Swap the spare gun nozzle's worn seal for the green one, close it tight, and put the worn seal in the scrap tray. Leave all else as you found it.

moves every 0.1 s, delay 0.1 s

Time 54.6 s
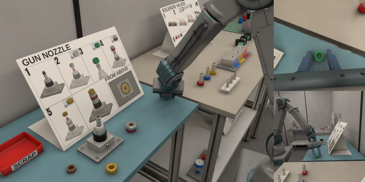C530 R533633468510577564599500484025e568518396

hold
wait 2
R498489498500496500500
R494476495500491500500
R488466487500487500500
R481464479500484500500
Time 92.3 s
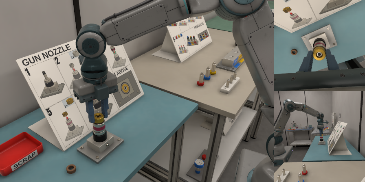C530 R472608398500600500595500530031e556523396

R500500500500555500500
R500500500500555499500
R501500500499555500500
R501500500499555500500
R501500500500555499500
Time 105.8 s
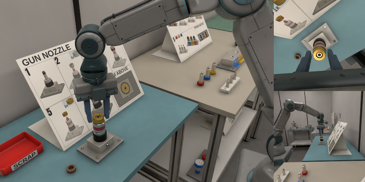C530 R472608399500600500593500536037e556523396

hold
hold
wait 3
R500500500500523500500
R500500500500547500500
R500500500500555500500
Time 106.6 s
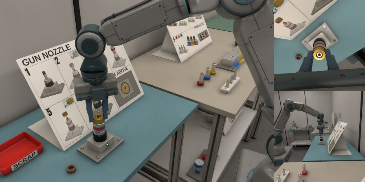C530 R472608399500600500600500502030e555522394

R500500500500554500500
R500500500500554499500
R500500500500555499500
R501500500500555499500
R501500500499555500500
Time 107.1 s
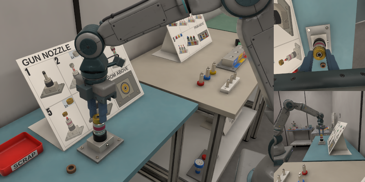C530 R472608399500600500561501421030e554520386

R501500500499555500500
R501500500499555499500
R500500500499555499500
R500500500499555499500
R500500500499555500500e498500494
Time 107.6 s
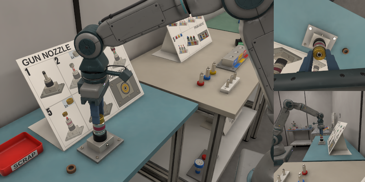C530 R472608399500600501462501407030e553519380

R500500500499554500500
R500500500499547500500
R500500500499540500500
R500500500499537500500
R500500500499536500500
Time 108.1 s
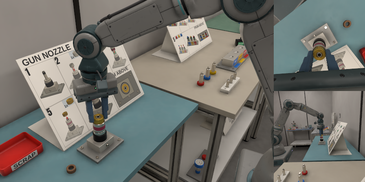C530 R472608399500600500404500472030e551519377

R500500500500536500500
R500500500500537500500
R500500500500537500500
R500500500500536500500
R500500500500536500500
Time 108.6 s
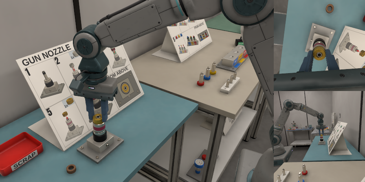C530 R472609399500600500408500540030e551519373

R500500500500536500500
R500500500500499500500
hold
hold
hold
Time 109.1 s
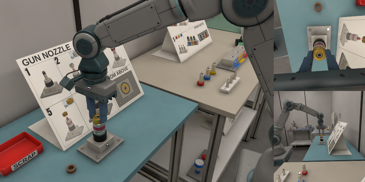C530 R472609398500600500417500556030e550519372

hold
R500500500500510500500
R500500500500521500500
R500500500500527500500
R500500500500526500500
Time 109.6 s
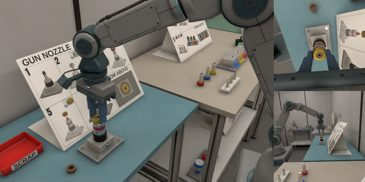C530 R472609398500600500433500574032e550519371

R500500500500519500500
R500500500500513500500
R501500500500510500500
R500500500500509500500
R500500500500508500500
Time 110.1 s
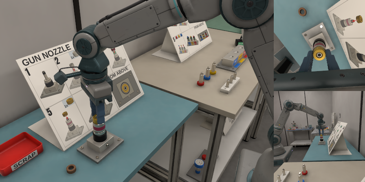C530 R472609398500600500456500590030e550519370

R500500500500507500500
R501500500500505500500
hold
hold
R500500500500511500500
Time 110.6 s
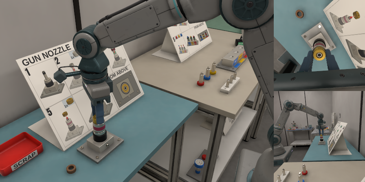C530 R472609398500600500462500592030e550519369

R500500500500522500500
R500500500500527500500
R500500500500526500500
R500500500500519500500
R500500500500513500500
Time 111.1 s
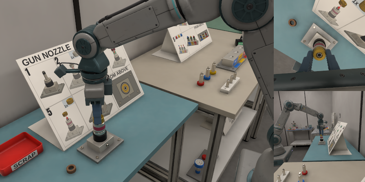C530 R472609398500600500501500600031e549519367

R501500500499510500500
R500500500499509500500
R500500500500509500500
R500500500500508500500
hold
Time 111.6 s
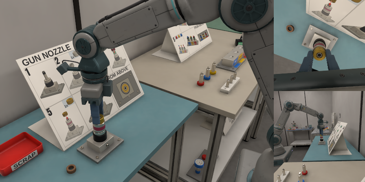C530 R472609398500600500517500599030e549519367

R500500500500501500500
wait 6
R500501500500500500515
R500501500500500500510
hold
hold
hold
hold
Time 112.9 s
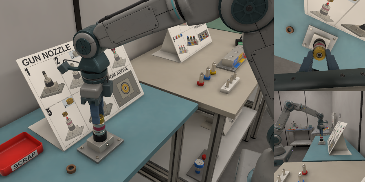C530 R472609398500600500517500599040e548519367

hold
hold
R500499500500490500500
R500499500500472500500
R500500500500460500500
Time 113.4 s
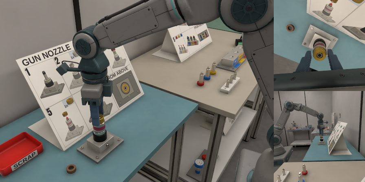C530 R472609398500600500498500600040e549519367

R500500500500456500500
R500500500500456500500
R500500500500456500500
R500500500500456500500
R500500500500456501500
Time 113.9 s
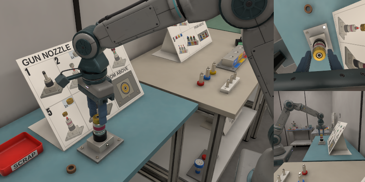C530 R472609398501600500424501565040e550519371

R500500500500456501500
R500500500500456500500
R500500499500466500500
R500500500500484500500
hold
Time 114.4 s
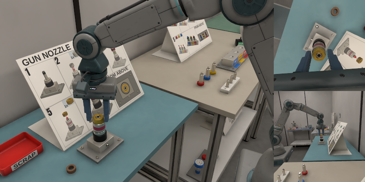C530 R472609398500600500400500506040e551519374

hold
R500500499500501500460
hold
hold
hold
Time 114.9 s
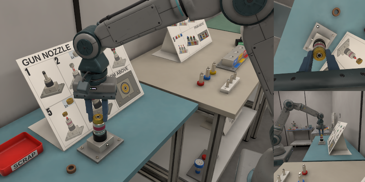C530 R472609398500600500400500507031e551519374

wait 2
R500500500500511500500
R500500500500521500500
R500500500500526500500
R500500501500526500500
R500500500500519500500
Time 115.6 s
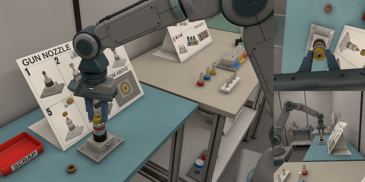C530 R472609398501600500410500543031e550519373

R500500500500512500500
R500500500500509500500
R500500500500508500500
R500500501500509500500
R500500501500509500500
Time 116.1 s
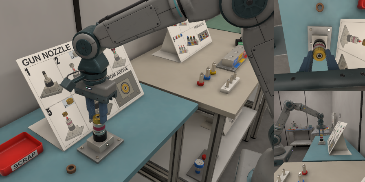C530 R472609398501600500417500556030e550519372

R500500500500507500500
hold
hold
R500500500500502500516
hold
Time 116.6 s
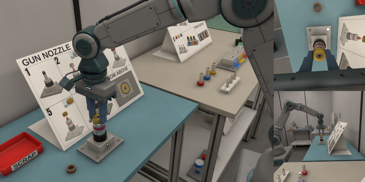C530 R472609398501600500419500559035e550519371

hold
hold
R500498500500501501500
R500491500499504503500
R499483498498507505500
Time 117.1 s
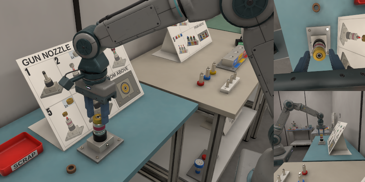C530 R472607398499600499421499562046e551518371

R499476495496510507503
R499472490495513509500
R499473484495514510500
R498477478495514510500
R496485473495514510500
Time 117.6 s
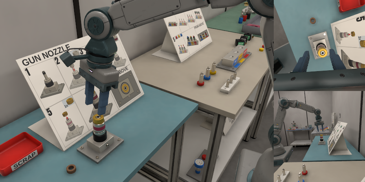C530 R471594391481598494439493579049e563513368

R495495470495514510500
R493506471495514510500
R491516476495515510500
R489523482495515510500
R487525487496514510500
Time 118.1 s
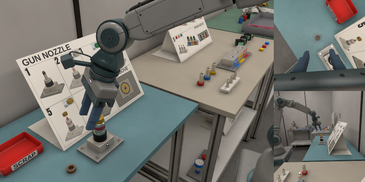C530 R466599377461592494465491593049e568511364

R486527492496514510500
R486528494495514510500
R486529497495514510500
R486529498495514510500
R487528499496514510500
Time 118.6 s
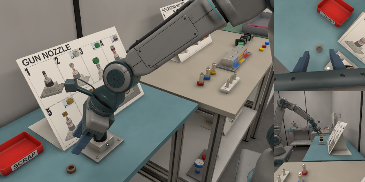C530 R458614374443582500492495600049e561513364

R489526501496513509500
R491520501497510507500
R493514502498508505500
R496507500499504503500
hold
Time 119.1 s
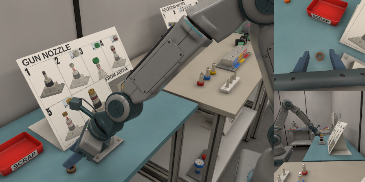C530 R453624375434575507510500600049e553517367

hold
hold
R499505500
R497511501500500500491
R496514500
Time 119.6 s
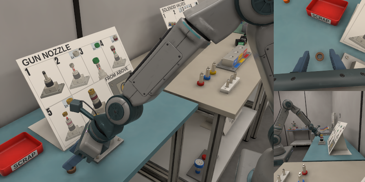C530 R453627375434575507510499600040e551518368

R497515500
R499513500
R500510500
R500506500
R500504500
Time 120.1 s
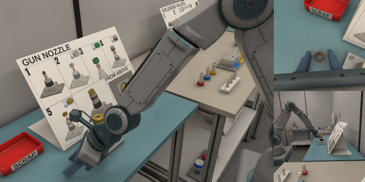C530 R452633375434575507510499600040e547521371

hold
hold
R500500500500500500460
hold
hold
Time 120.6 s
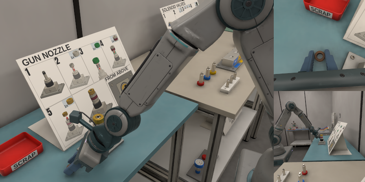C530 R452633375434575507509499600025e546521372

hold
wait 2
R496489501500502500500
R491479502500505500500
R482477502500507500500
R474481503500507500500
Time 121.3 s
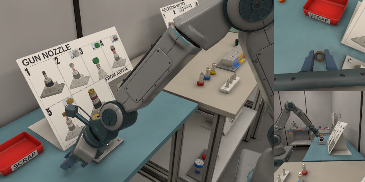C530 R446625376435575511517500599025e548520362

R467483504500508500500
R460483505500509501500
R453486508501510501500e471532447
R450492512501511501500e464543451
R451496514501511501500e462551461
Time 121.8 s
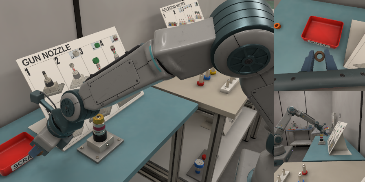C530 R423619381438575523535500594025e534534336

R454502518500511501500e461553477
R460507521500510501500e464551489
R471509519500507501500e472542497
R482508514500504501500e482528502
R492504508500502500500e492512503
